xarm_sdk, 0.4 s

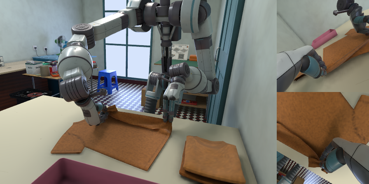R 589 -34 876, -94 -24 -24, 23 5 -97, 0, tips 22 51 152, 30 70 154, 6 69 153. L 483 250 878, 24 6 -97, -94 -24 -24, 0, tips 22 -50 154, 30 -68 156, 6 -61 155. Base. Camera 1207 520 1245, -82 -49 -31, -52 85 3
right.set_servo_cartesian([589.4, -33.9, 876.1, -103.7, 0.6, 104.2])
right.set_gripper_position(0)
right.move_thumb(22.0, 50.8, 151.6)
right.move_index(30.0, 70.2, 154.1)
right.move_middle(5.8, 68.5, 152.8)
left.set_servo_cartesian([482.8, 250.4, 878.3, -165.8, 0.0, -75.4])
left.set_gripper_position(0)
left.move_thumb(21.7, -49.6, 154.2)
left.move_index(30.4, -67.5, 156.0)
left.move_middle(6.1, -60.7, 154.8)
base.move(0.0, 0.0, 0.0)

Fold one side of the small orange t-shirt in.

right.set_servo_cartesian([589.3, -33.9, 876.1, -103.7, 0.6, 104.2])
right.move_thumb(23.1, 61.3, 147.9)
right.move_index(29.2, 61.5, 151.0)
right.move_middle(5.9, 66.1, 151.8)
left.set_servo_cartesian([484.7, 250.5, 879.1, -166.2, -0.1, -75.4])
left.move_thumb(23.3, -68.4, 147.7)
left.move_index(29.3, -53.9, 150.9)
left.move_middle(6.5, -55.3, 151.9)
